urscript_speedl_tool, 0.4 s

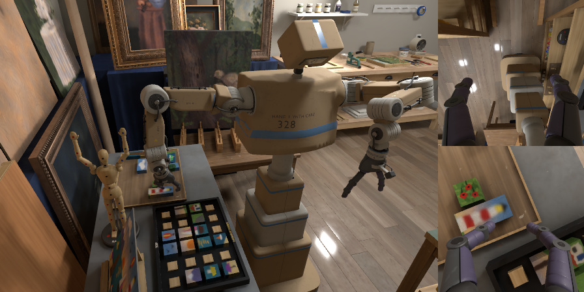R -215 832 1026, 9 90 43, 98 0 -22, 52, tips 0 -35 146, 0 34 147. L 520 625 771, 0 100 0, -97 0 -25, 126, tips 0 75 146, 0 -74 147. Base. Camera 1648, 1 50 86, 100 -2 0

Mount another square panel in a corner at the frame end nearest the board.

speedl(in_tool([0.121, -0.184, 0.087, 0.41, 0.20, -0.71]), a=5) # right
rq_move(148) # right
set_thumb([0.000, 0.000, 0.000]) # right
set_index([0.000, 0.000, 0.000]) # right
speedl(in_tool([0.000, 0.000, 0.000, 0.00, 0.00, 0.00]), a=5) # left
rq_move(0) # left
set_thumb([0.000, 0.000, 0.000]) # left
set_index([0.000, 0.000, 0.000]) # left
set_base([0.000, 0.000, 0.000])
